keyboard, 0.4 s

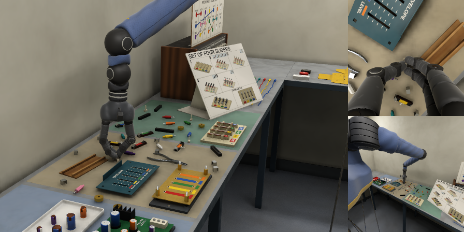R -180 585 1350, -5 100 -8, -98 -6 -17, 0, tips 0 -9 176, 15 6 178, -15 5 177. Base. Camera 1465, 1 32 95, 100 -2 0

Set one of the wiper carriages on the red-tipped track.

> r12 w1 thumb 0 1 -1 middle 0 -1 -1
